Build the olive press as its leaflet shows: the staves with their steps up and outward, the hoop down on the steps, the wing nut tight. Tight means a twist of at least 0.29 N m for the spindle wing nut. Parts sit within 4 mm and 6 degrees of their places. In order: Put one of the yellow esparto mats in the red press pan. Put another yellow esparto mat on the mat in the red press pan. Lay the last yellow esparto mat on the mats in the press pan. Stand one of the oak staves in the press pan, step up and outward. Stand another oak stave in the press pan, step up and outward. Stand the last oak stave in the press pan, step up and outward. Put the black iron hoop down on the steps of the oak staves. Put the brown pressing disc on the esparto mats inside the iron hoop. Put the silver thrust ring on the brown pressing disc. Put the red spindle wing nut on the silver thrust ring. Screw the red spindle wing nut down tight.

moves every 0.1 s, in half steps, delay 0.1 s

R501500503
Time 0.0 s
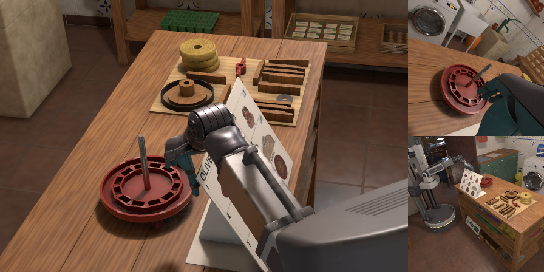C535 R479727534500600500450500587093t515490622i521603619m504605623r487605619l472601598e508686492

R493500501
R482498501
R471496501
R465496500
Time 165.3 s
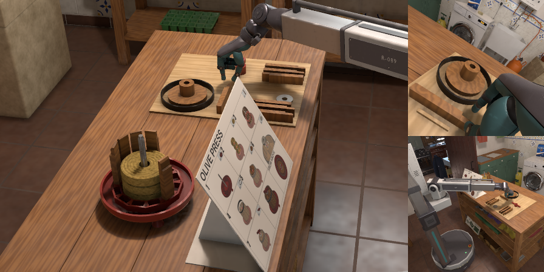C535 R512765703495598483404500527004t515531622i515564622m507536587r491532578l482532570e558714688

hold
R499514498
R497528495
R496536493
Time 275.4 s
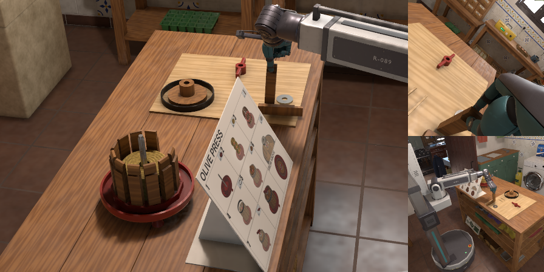C535 R544740676500600500527500596000t515540621i516560622m507533572r492529567l483531559e560692634

R498502501500500500500
hold
R498498501t501509497i501493499r500500498l501500500
R495482498t501510496i501492498m500500499r500500497
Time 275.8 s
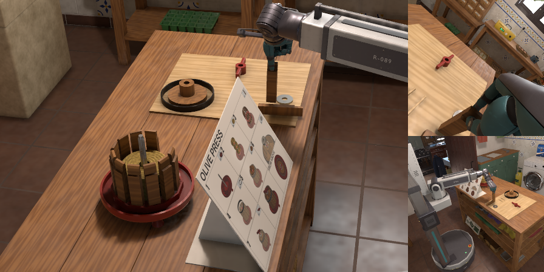C535 R544740676500600500527500596000t516540621i516560622m507533572r492530566l483531559e560692634

R489468492500496500500l501500499
R471458477500486500500m500499498
R453456460500474500500
R440466448500460500500
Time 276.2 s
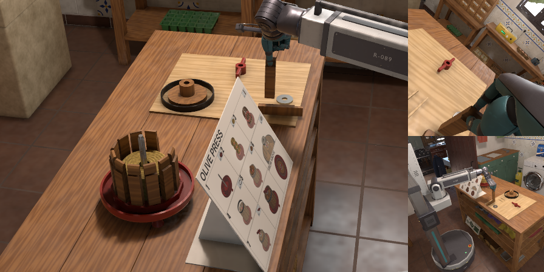C535 R540733673500600500520500598000t515540621i516561622m507533571r492529565l483531557e558685630

R438480445500452500500
R438490445500448500500
R435494444498446501500
R435496444498446501500
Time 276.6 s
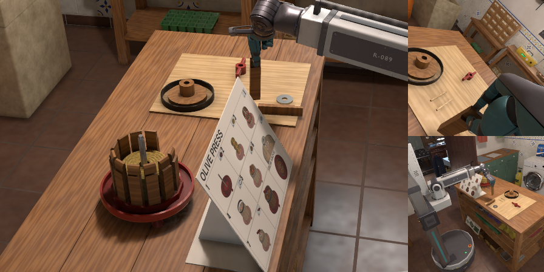C535 R527729661501600501485499599000t515540621i516561622m507532570r492529565l483531557e556683621

R436498446498446501500
R436498446498446501500
R436496446498446501500
R437496443499446503500
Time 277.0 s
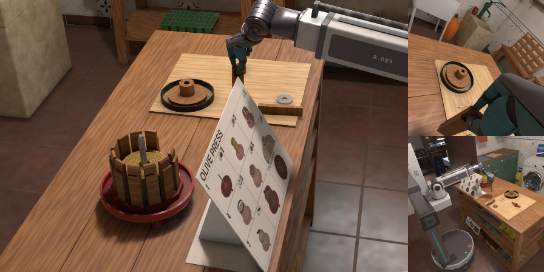C535 R514728649501600501448500586000t515540621i516561622m507532570r492529565l483531557e553682616

R437496443499446503500
R441496441500448500500
R441498439498448501500
R447498436498446501500
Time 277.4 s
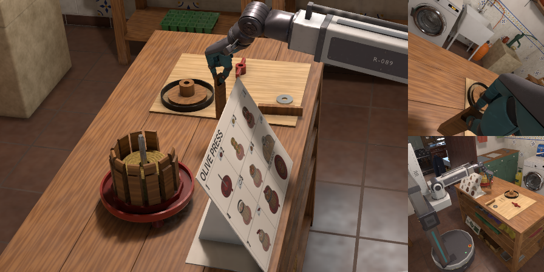C535 R501727636501600502420500560000t515540621i516561622m507532570r492529565l483531557e547681613

R450496434498446501500
R456496431498446501500
R456496428498446501500
R460496426498446501500
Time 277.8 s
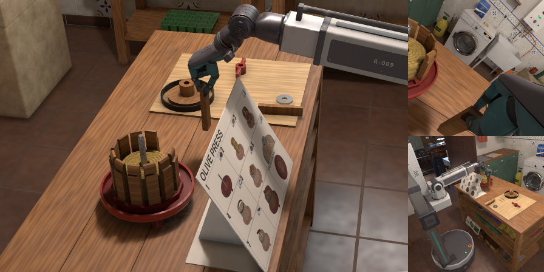C535 R491726621501600502403500524000t515540621i516561622m507532570r492529565l483531557e541680609

R463496424498446501500
R466496421498448501500
R465498414496452502500
R464504413496464502500
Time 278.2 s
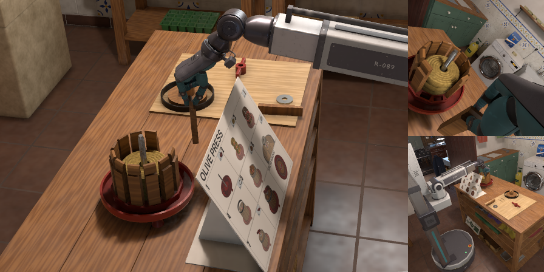C535 R483725605500600503401500486000t515540621i516561622m507532570r492529565l483531557e533679604

R464510417498476501500
R471516434
R481522456
R489526476t502510496i501492498
